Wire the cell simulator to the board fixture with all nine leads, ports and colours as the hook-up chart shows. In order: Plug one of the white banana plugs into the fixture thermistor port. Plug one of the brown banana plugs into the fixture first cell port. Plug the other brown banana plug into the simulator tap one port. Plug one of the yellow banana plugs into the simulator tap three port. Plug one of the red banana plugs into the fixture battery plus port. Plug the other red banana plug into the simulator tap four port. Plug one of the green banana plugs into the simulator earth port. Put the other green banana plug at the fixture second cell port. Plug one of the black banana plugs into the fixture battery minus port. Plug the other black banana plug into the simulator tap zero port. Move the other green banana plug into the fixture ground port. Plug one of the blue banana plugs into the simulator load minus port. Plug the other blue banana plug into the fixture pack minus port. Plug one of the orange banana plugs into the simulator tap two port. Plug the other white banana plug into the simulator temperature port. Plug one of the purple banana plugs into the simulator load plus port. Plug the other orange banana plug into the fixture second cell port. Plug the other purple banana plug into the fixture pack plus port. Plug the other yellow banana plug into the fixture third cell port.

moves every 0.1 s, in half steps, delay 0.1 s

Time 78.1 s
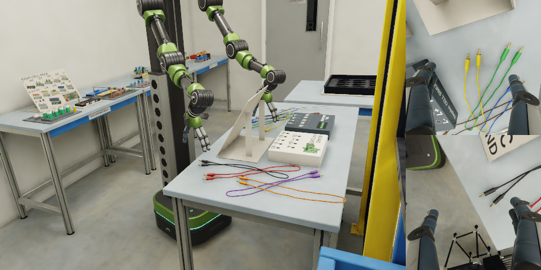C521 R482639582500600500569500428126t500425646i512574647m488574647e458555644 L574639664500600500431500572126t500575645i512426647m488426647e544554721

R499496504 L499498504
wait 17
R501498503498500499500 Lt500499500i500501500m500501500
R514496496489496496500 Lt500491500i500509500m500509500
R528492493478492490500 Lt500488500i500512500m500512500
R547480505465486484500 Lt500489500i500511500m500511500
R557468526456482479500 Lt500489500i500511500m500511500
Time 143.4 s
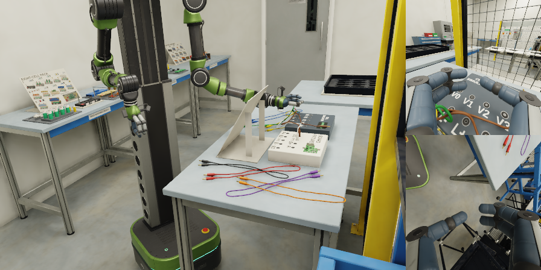C521 R424624577531584455547445431018t500481630i512517631m488517631e367562661 L625621667599504510509506401019t500519629i512482631m488483631e490581676

R498536499e500536500 L498534499e500536500
R499550502e498550499 L500548500e500550500
R500552500e498552499 L500552500e500554500
R500544500e498548499 L500544500e498548499
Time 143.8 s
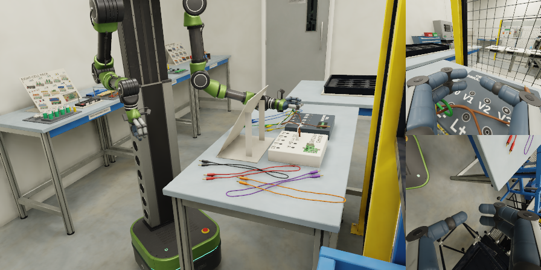C521 R424629577531584455547445431018t500481630i512517631m488517631e367566661 L625626668599504510509506401019t500519629i512482631m488483631e490585676

R498528499e500532500 L498526499e498532499
L498510499
hold
hold
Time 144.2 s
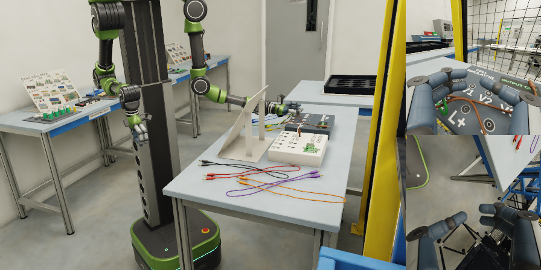C521 R424635577531584455547445431018t500481630i512517631m488517631e367573661 L625632667599504510509506401019t500519629i512482631m488483631e490592676

hold
R500500500 L501492496510506495500t500502500i500498500m500497500
L503482491524514491500
L508474482541524486500t500502500i500498500
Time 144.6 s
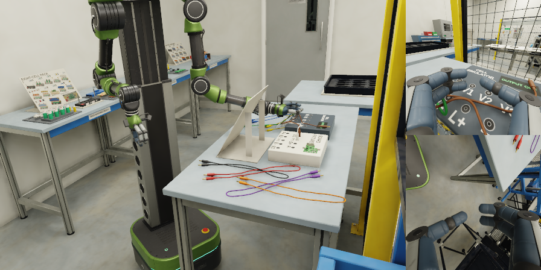C521 R424635577531584455547445431018t500481630i512517631m488517631e367572661 L625632667600504509509507401020t500519629i512482631m488482631e490592676

L510472476551532481500
L512474472558540478500
L514478471563544477500
L514480471565546476500
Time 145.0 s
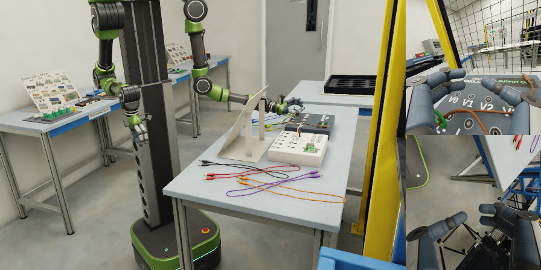C521 R424635577531584455547445431018t500481630i512517631m488517631e367573661 L627627663599493491494534406024t500521629i512480631m488480631e493592676

L513484473565546476500
L513484473565546476500
L515484475565548476500
L515484475563548475500
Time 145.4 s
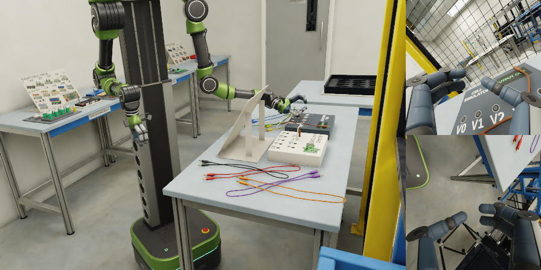C521 R424635577531584455547445431018t500481630i512517631m488517631e367573661 L629624657591488461479569431024t500521629i512480631m488480631e501591678

L515486475563550477500
L513486473563550477500
L513486473565550478500
L513486473564550479500
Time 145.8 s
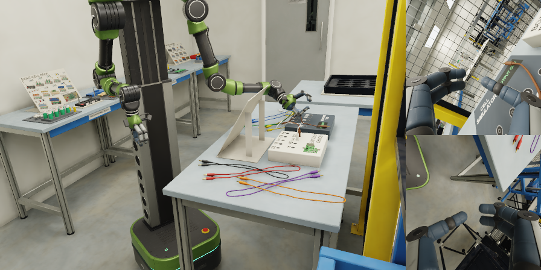C521 R424635577531584455547445431018t500481630i512517631m488517631e367573661 L631622652574497433476592469024t500521629i512480631m488480631e511589680

L515486474564550479500
L516488472563552481500
L515488469563552481500
L515488467565552484500
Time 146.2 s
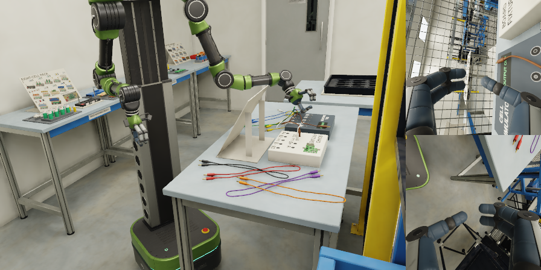C521 R424635577531584455547445431018t500481630i512517631m488517631e367572661 L634621647551518416486598512024t500521629i512480631m488480631e522586680

L515490467565550484500
L516490465566550486500
L515494463568548487500
L514496460568548487500
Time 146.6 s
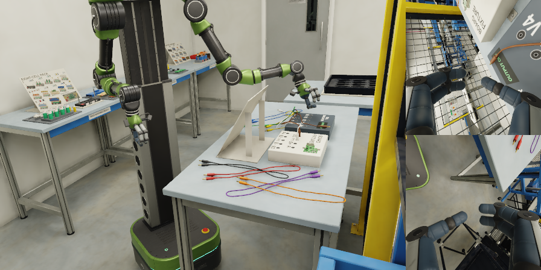C521 R424635577531584455547445431018t500481630i512517631m488517631e367572661 L636620642528547416505586550024t500521629i512480631m488480631e533581677

L514500460569546490500
L514504458571546490500
L514510458572544493500
L512520460572542493500
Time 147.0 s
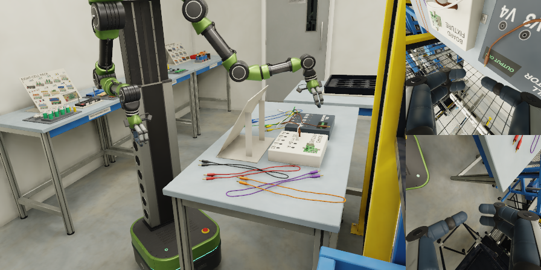C521 R424635577531584455547445431018t500481630i512517631m488517631e367572661 L638621635511577437528559576024t500521629i512480631m488480631e542575669

L510530465572538493500
L505538472568532493500
L502542482561526495500
L499544489544518496500
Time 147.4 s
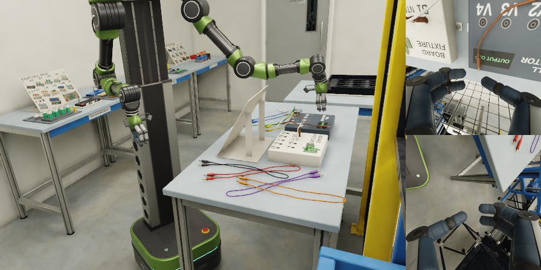C521 R424635577530584455547446431018t500481630i512517631m488517631e367572661 L641627630502596473549522584024t500521629i512480631m488480631e548569657

L497540495528512497500
L498526499
L497512501
L497502501
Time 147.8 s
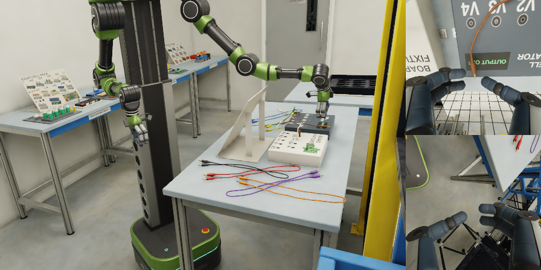C521 R424635577531584455547446431018t500481630i512517631m488517631e366572661 L641634629502600494556504582024t500521629i512480631m488480631e551565651

hold
hold
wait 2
L496496501
hold
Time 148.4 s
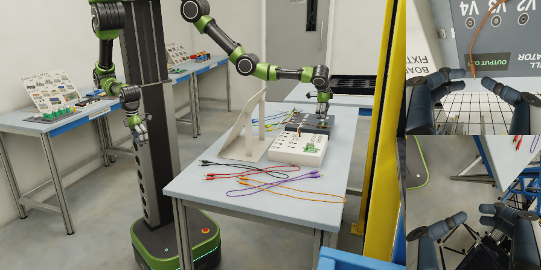C521 R424635577531584455547446431018t500481630i512517631m488517631e367572661 L641635629502600494557504582024t500521629i512480631m488480631e551565651

hold
hold
L496520499500502500500
L496540499500504500500
L496552499
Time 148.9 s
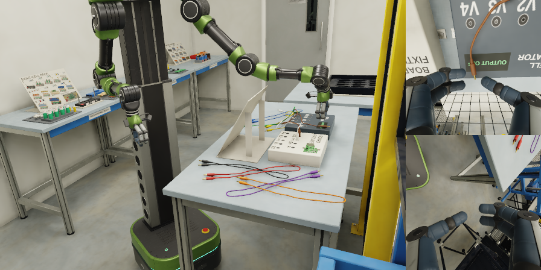C521 R424635577531584455547445431018t500481630i512517631m488517631e367572661 L641635629502600494557504582024t500521629i512480631m488480631e550565651

L496546499500504500500
L496538501
L496530501
L497522501
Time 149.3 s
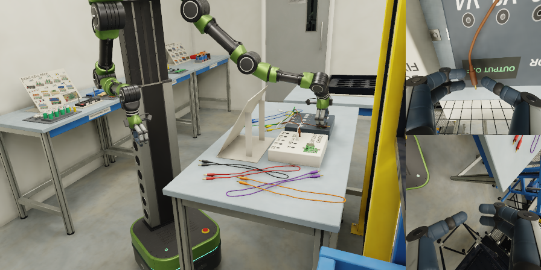C521 R424635577531584455547445431018t500481630i512517631m488517631e367572661 L640644629502600494559504581024t500521629i512480631m488480631e552563650

L497518501
hold
hold
Lt500502502
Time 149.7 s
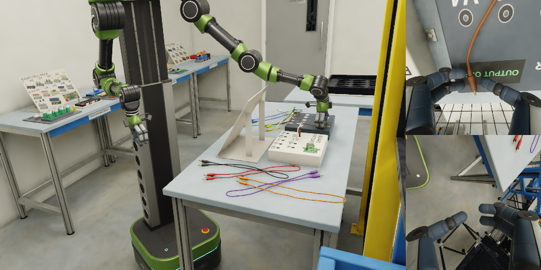C521 R424635577531584455547445431018t500481630i512517631m488517631e367572661 L641647629502600494559503581023t500520628i512480631m488480631e554561649

hold
Lt500503503
Lt500498502i500504500m500504500
Lt500497502i500505500m500505500
Li500505500m500505500
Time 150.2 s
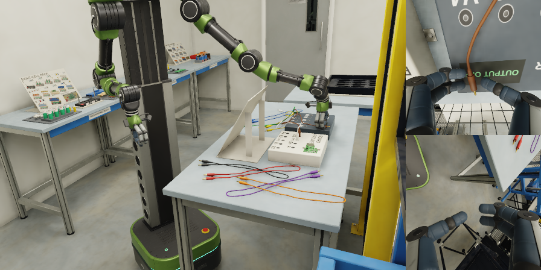C521 R424635577531584455547445431018t500481630i512517631m488517631e367572661 L641647629503600494559503581022t500520628i512480631m488480631e554561649

Lt500496501i500505500m500505500
Lt500496501i500505500m500505500
Li500505500m500505500
Lt500497502i500505500m500505500
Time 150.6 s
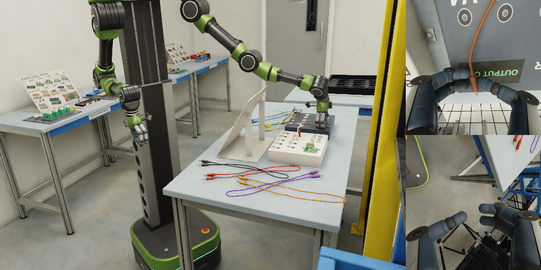C521 R424635577531584455547445431018t500481630i512517631m488517631e367573661 L641647629503600494559503581011t500515628i512486631m488487631e554561649

Lt500502502i500499500m500505500
Lt500501501i500501500m500501500
Lt500498499i500503498m500502498
Lt500494497i500506497m500504497
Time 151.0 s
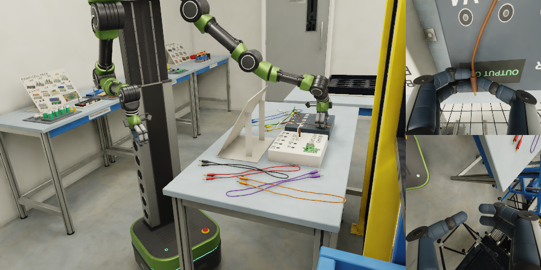C521 R424635577531584455547445431018t500481630i512517631m488517631e367573661 L641647629503600494559503581008t500514628i512488631m488490631e554561649

Lt500492496i500507497m500506496
Li500506497
hold
hold
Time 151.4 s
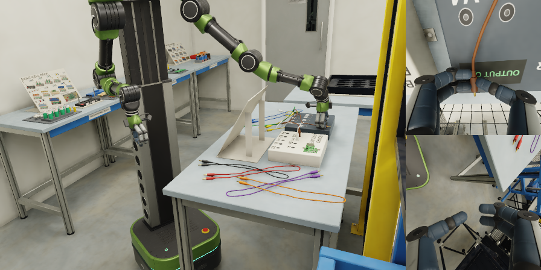C521 R424635577531584455547445431018t500481630i512517631m488517631e367573661 L641647629502600494559503581005t500512627i512490630m488491630e554561649

L494486500497498501500
L494464500493494502500
L499436510482482504500
L502418524470468509500
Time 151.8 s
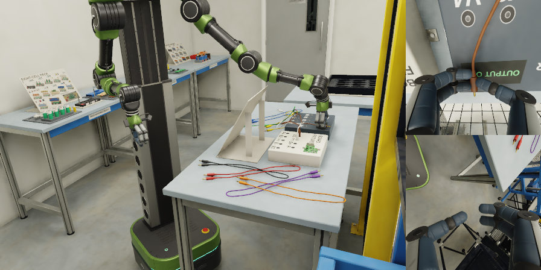C521 R424635577530584455547446431018t500481630i512517631m488517631e367573661 L640645628502600493558505582005t500512627i512490630m488491630e553563650

L509416541458456513500
L514422551451452515500
L519432557448448516500
L520440560448444516500
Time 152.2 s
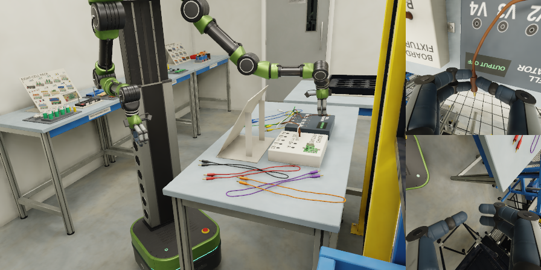C521 R424635577531584455547445431018t500481630i512517631m488517631e366572661 L642632633500596472537526589005t500512627i512490630m488491630e552566658

L519448561448442516500
L517454561448442516500
L519458563447440518500
L516464565447440518500
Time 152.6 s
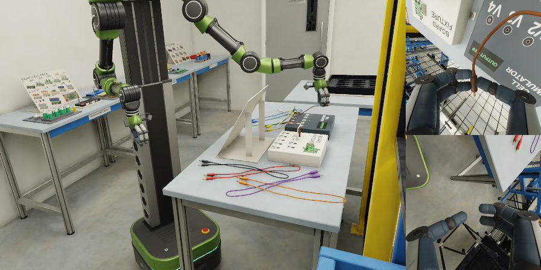C521 R424635577531584455547446431018t500481630i512517631m488517631e367573661 L646623643507583444503556583005t500512627i512490630m488491630e555565669

L516470565449440521500
L515476566449440521500
L515480566449440521500
L513484568446440522500
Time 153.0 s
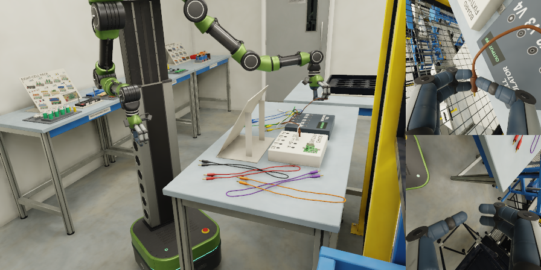C521 R424635577531584455547445431018t500481630i512517631m488517631e367572661 L650617654522564426470576557005t500512627i512490630m488491630e556564680

L509488566446442522500
L507490568446442522500
L504494569446442522500
L500498570445444524500
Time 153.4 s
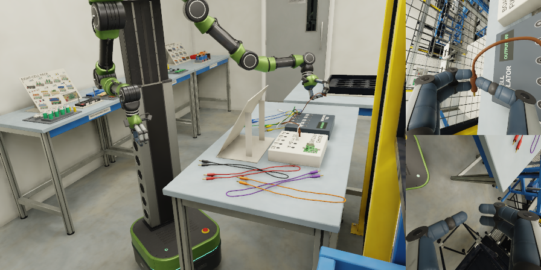C521 R424635577531584455547445431018t500481630i512517631m488517631e367573661 L653614665543543421446582516005t500512627i512490630m488491630e554565689

L497502571444446523500
L492504567444446523500
L476514557442448522500
L462520538442450522500
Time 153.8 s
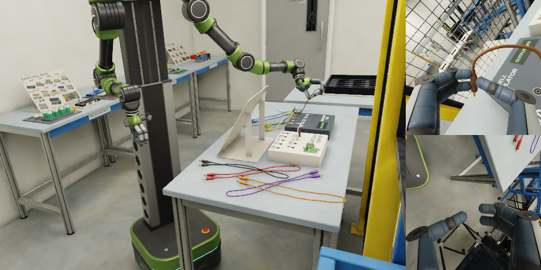C521 R424635577531584455547445431018t500481630i512517631m488517631e367573661 L653614677564525428437571469005t500512627i512490630m488491630e549569696

L451526502440452520500
L446528467440454520500
L442534440441456518500
L446540429444460517500
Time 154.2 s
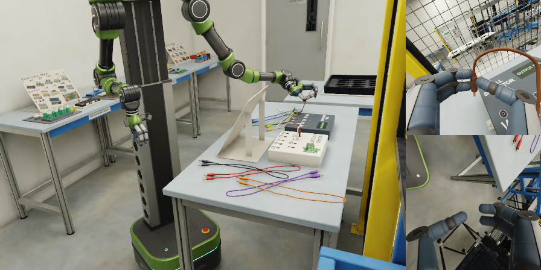C521 R424635577531584455547445431018t500481630i512517631m488517631e367573662 L647618680581512443444545430005t500512627i512490630m488491630e534579694

R498500499 L454554436449466512500
L466564450459474509500
L478564471473484504500
L486554485
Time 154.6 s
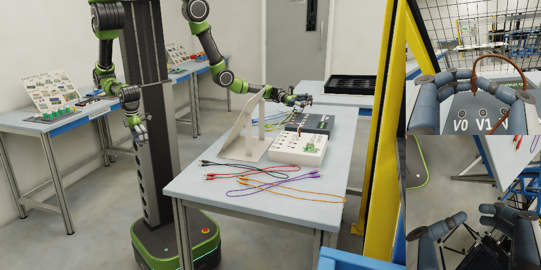C521 R424635577531584455547445431018t500481630i512517631m488517631e367572661 L639626670591505459459516410005t500512627i512490630m488491630e520586685

L494534494
hold
hold
hold
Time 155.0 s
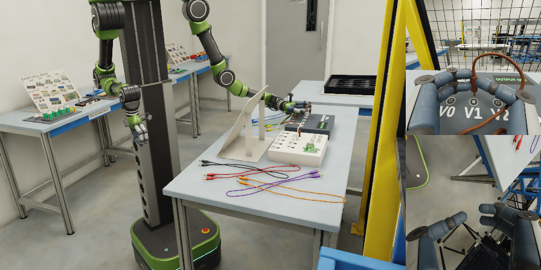C521 R424635577531584455547445431018t500481630i512517631m488517631e367572661 L638634668592503462462510408005t500512627i512490630m488491630e522586685

hold
L497502501503498499500
L497508501
L497512501503498499500
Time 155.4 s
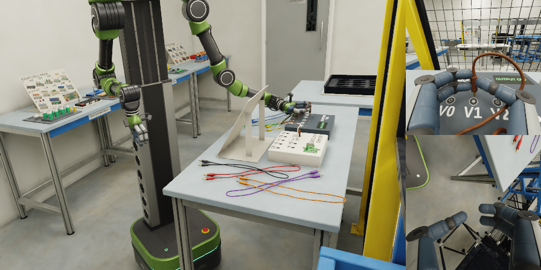C521 R424635577531584455547445431018t500481630i512517631m488517631e367572661 L638634668592503462462511408005t500512627i512490630m488491630e522586685

L498514499
L498512499
L498512499
L498512499
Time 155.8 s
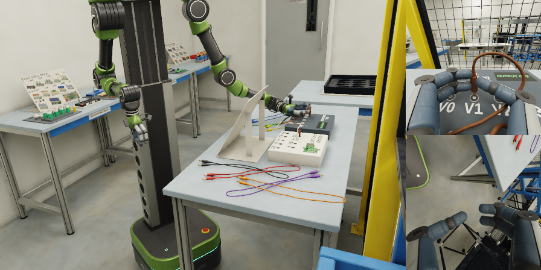C521 R424635577531584455547445431018t500481630i512517631m488517631e367572661 L638637668593503463463512408005t500512627i512490630m488491630e523585686

L498512499
hold
L496504499
hold
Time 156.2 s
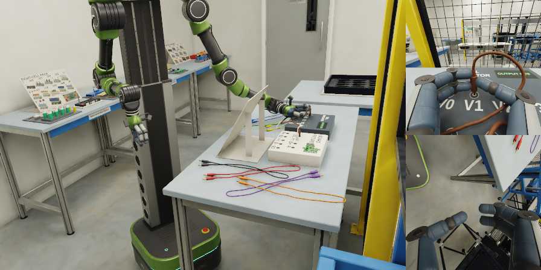C521 R424635577531584455547445431018t500481630i512517631m488517631e367572661 L638638668593503463463512408005t500512627i512490630m488491630e525584686

hold
hold
L497502501504500508500t500490494i500509495m500509495
L497502501506500515500t500488492i500511494m500511493
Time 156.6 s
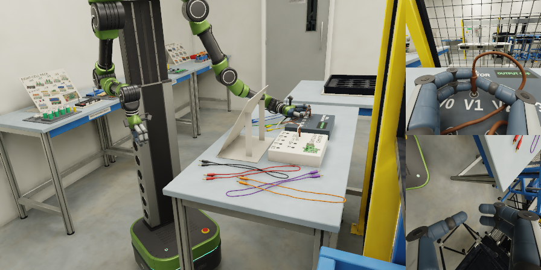C521 R424635577531584455547445431018t500481630i512517631m488517631e367572661 L638639668593503463463512408005t500512627i512490630m488490630e525584686

L497506501506500513500t500487492
L496510499504500508500i500511494m500511493
L496516499
L498520499i500512494
